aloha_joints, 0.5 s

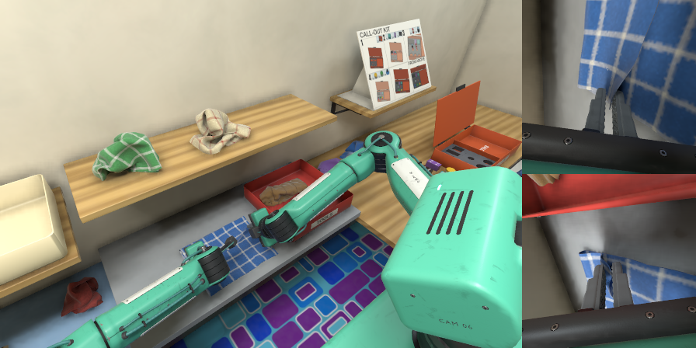R joints 96 28 -113 116 -142 74 12, 621 -77 861, 71 0 -70, -70 0 -71, 9. L joints 84 41 -98 119 34 -77 -1, 618 140 861, 70 0 -71, -71 -1 -70, 9. Torso joints 545. Base. Camera 65 281 1605, 64 -46 -61, -59 -81 -1
[1.458, 0.708, -1.711, 2.083, 0.597, -1.350, -0.018, 0.09, 1.679, 0.493, -1.965, 2.018, -2.473, 1.289, 0.217, 0.08, 0.545, 0.000, 0.000, 0.000]

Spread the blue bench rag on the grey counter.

[1.463, 0.707, -1.707, 2.078, 0.614, -1.349, -0.028, 0.15, 1.697, 0.491, -1.975, 2.019, -2.463, 1.282, 0.221, 0.14, 0.543, 0.000, 0.000, 0.000]
